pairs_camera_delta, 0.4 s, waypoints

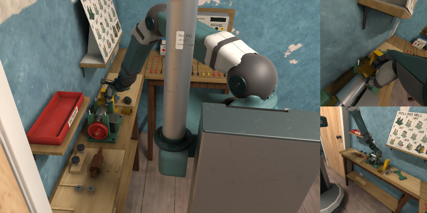R -253 -25 1319, -42 80 43, -16 -53 83, 27, tips 18 24 124, 23 68 125, 6 65 125. Base. Camera 890, 2 -81 -58

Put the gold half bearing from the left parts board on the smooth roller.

position x=-1 y=+6 z=+3 rotation rx=-0.1 ry=+0.1 rz=+0.4 grip=-16 thumb thumb_x=-3 thumb_y=+10 thumb_z=-2 index index_x=-1 index_y=-5 index_z=-1 middle middle_x=+0 middle_y=-1 middle_z=+0 | base forward=+0 left=+0 turn_left=+0.0
